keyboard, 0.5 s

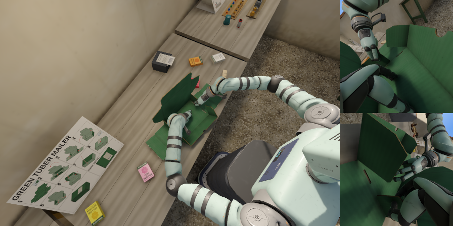R 128 894 463, -34 88 34, -71 0 -70, 0, tips 15 30 90, 16 42 91, 5 39 51. L 64 923 351, 0 100 1, -56 1 -83, 74, tips 12 2 106, 18 -83 106, 4 -87 105. Base. Camera 937, -4 92 40, 100 4 0

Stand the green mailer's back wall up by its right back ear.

R> d1 f3 s1 L> x16 thumb 0 -4 1 index 0 1 0 middle 0 1 0
